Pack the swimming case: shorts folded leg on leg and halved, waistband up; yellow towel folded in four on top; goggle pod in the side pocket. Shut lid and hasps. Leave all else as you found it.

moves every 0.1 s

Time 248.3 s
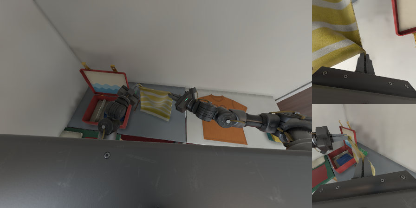C561 R517632341433535565568495573003e628603284 L468631359535525590424452543003e431646239 E503561

R508520519500502496500 L506520520496499502500
R509521520500501496500 L507521520496500501500
R509521521500502496500 L507520520497500502500
R509522521500502496500 L507522521497500502500
R508522521500502495500 L507522521496499502500
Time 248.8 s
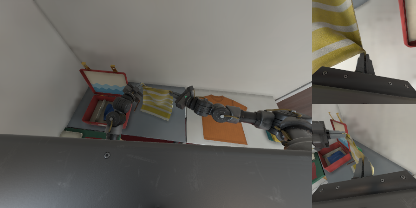C561 R521642351437539567569490571003e626603286 L472641369535531589425452546003e435646247 E503561

R508522520500501495500 L507521520496499501500
R508522520500501495500 L507521519496500501500
R509523519500501495500 L507522519497500502500
R508521519500501495500 L507521519497500502500
R507521518500501495500e492501509 L507521519497500501500
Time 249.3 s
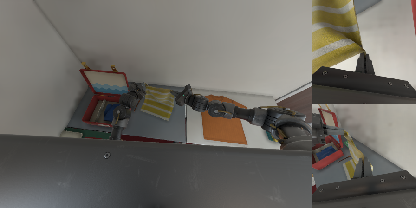C561 R524652361441544568569485571003e623604289 L475652379534537587426453549003e439646256 E503561

R507520517500501495500e492500509 L506520518497500501500
R507520517500501495500 L506520517497500501500
R506519516500501495500 L506519516497500501500
R506518515500501495500 L506518515497500501500
R506517514500501495500 L505517515497500502500
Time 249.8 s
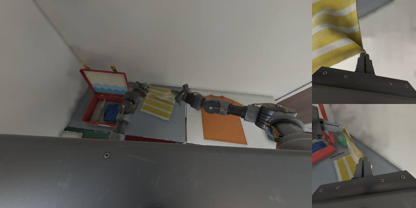C561 R527662369446549568569479570003e618605293 L479662387533542585427455551003e442644264 E503561

R506515513500500496500 L505516514497500501500
R506515513500500497500 L505515513497500501500
R505514512500501497500 L505514512
R504513510500501497500 L504513511498500501500
R504511509500501497500 L503511509
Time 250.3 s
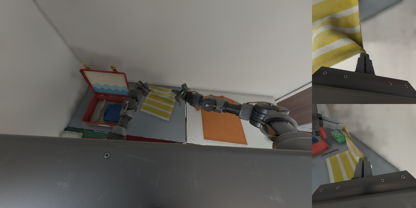C561 R530669375449552568568476569003e614607295 L481669393532545583427456552003e444642272 E503561

R503509508500500497500 L503510508498500501500
R501505505
R501502502
hold
L500500499
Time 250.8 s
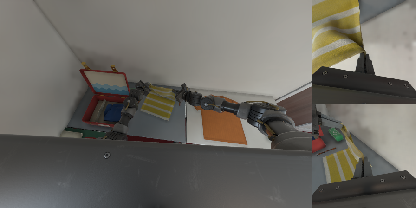C561 R530671376450553568567475569003e613607296 L482671395532547583428456553003e445641274 E503561

hold
hold
hold
hold
hold
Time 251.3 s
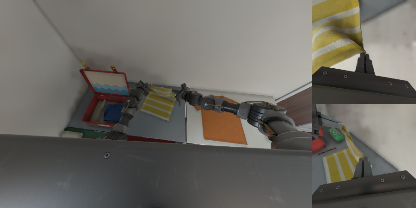C561 R530671376450553568567475569003e613607296 L482671395532547582428456553003e445641274 E503561

hold
hold
hold
hold
R500499500501500499500
R500500498
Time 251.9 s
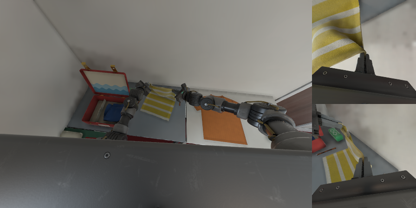C561 R530671376450553568567474569003e613607296 L482671395532547582428456553003e445641274 E503561

R500503494 L500502496499500500500
R500506489 L500504492
R500506486500500499500 L500506489498500500500e496503492
R498505485500500497500 L499505488498500501500
R496504486500500496500e501501499 L497504487498501501500
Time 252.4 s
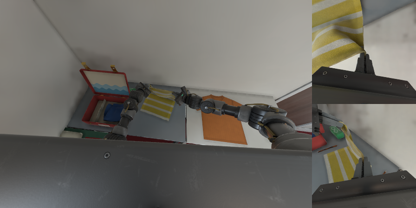C561 R530673372451554568567473569003e614608294 L481673391532549582428457554003e444642272 E503561

R494504486501500496500e499501500 L496504486498502501500
R494504486501500495500e499502499 L494504486498502501500
R493503485501500495500 L493504485498502501500
R493505484500499494500 L493506483497502501500
R493506483500499494500 L493506482497502501500
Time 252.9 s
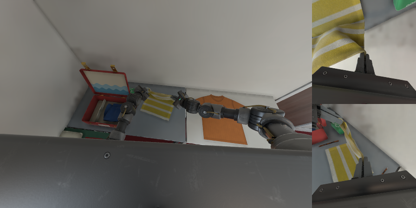C561 R527675364455557569564467569003e613610293 L479675384533552579430457557003e441644265 E503561

R493508484501499494500 L493508482497502501500
R493509483501499493500 L492509482497502501500
R494510483501499493500 L492512481497502501500
R494511482501499493500 L492512482497502501500
R494512482501499493500 L493513482497502501500
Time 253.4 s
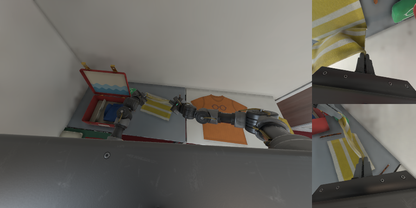C561 R524680356460561568559460570003e611614291 L475680375534556575433459561003e438646258 E503561

R494513483501499493500 L493513483497502502500
R494514484501498493500 L493515483497502502500e490501490
R494516484501498493500 L493516485497502502500e489501492
R495516485501498493500 L494516486496502501500
R496518485501498493500e490508499 L494517486496503501500
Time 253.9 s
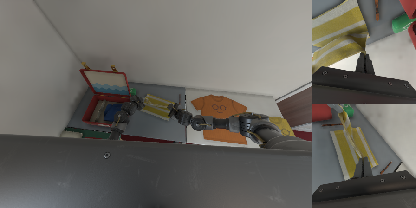C561 R521687348466565568552452571003e606619289 L472687367535561571436460565003e433646253 E503561

R496518486501498494500 L495518487496503502500
R496519487500498494500 L495519488497503502500
R497518489500498493500 L495518489497502502500
R497517490500498493500 L494518490497502501500
R498517491500498493500 L495518492497502501500
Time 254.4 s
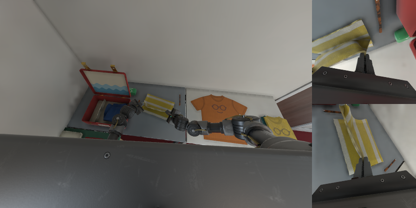C561 R519696342471568568544446572003e601623288 L469696361536566566439462570003e431646251 E503561

R498517492500498494500 L496519492497502501500
R499517493500498494500 L496518493498502502500
R499517493500498495500 L496517494498502502500
R499516494500498495500 L497516496498502501500
R500515495500499496500 L497516497
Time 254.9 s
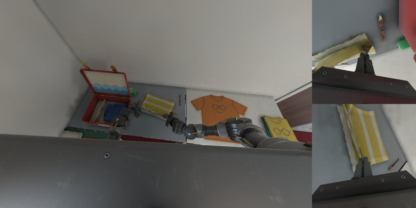C561 R519705338475570567536443574003e595626287 L467705358536569563442464573003e429646252 E503561

R500514496500499497500e491503500 L497516497499501501500e496499504
R500515497501499498500 L497515497499501501500e496499504
R501514497501499498500 L498512498499501501500e497499504
R501512497500499498500 L498511499e498500504
R501507498
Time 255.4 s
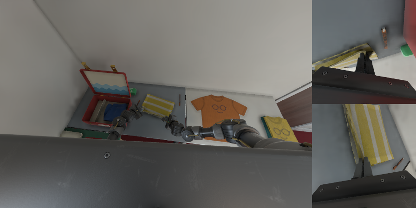C561 R518712337477571567533441574003e591628286 L467712357537570561444465575003e428646254 E503561

L499503500
hold
hold
hold
R501500498501499498500 L498501499498499499500
R500501496502498496500 L497502497497498496500
